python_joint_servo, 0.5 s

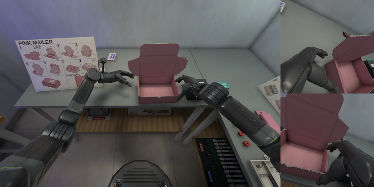R joints 25 49 -34 118 25 -58 61, 502 -210 881, 25 30 -92, 97 -12 23, 92, tips 15 -6 124, 24 101 125, 6 100 125, -10 40 66, -22 39 60. L joints 40 15 -22 65 75 -60 29, 592 55 858, -20 -90 -39, -95 9 29, 96, tips 15 9 124, 24 -102 125, 6 -103 125, -10 -40 66, -22 -39 59. Torso joints 294. Base. Head 0 50. Camera 88 0 1378, 61 0 -79, 0 -100 0
right.servo_j([0.439, 0.862, -0.588, 2.054, 0.441, -1.004, 1.060])
right.gripper.move(0.092)
right.move_thumb(0.015, -0.006, 0.124)
right.move_index(0.024, 0.101, 0.125)
right.move_middle(0.006, 0.100, 0.125)
right.move_ring(-0.010, 0.040, 0.066)
right.move_little(-0.022, 0.039, 0.060)
left.servo_j([0.696, 0.264, -0.375, 1.135, 1.312, -1.046, 0.507])
left.gripper.move(0.096)
left.move_thumb(0.015, 0.009, 0.124)
left.move_index(0.024, -0.102, 0.125)
left.move_middle(0.006, -0.103, 0.125)
left.move_ring(-0.010, -0.040, 0.066)
left.move_little(-0.022, -0.039, 0.059)
torso.move(0.294)
base.move(0.000, 0.000, 0.000)
head.move(-0.002, 0.871)

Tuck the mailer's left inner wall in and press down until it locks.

right.servo_j([0.379, 0.824, -0.597, 2.006, 0.351, -0.952, 1.086])
right.move_middle(0.007, 0.100, 0.126)
right.move_ring(-0.010, 0.041, 0.066)
right.move_little(-0.021, 0.039, 0.060)
left.servo_j([0.733, 0.169, -0.411, 1.018, 1.268, -0.975, 0.470])
left.move_ring(-0.011, -0.040, 0.066)
left.move_little(-0.021, -0.039, 0.059)
base.move(0.000, 0.000, 0.001)
head.move(-0.005, 0.870)
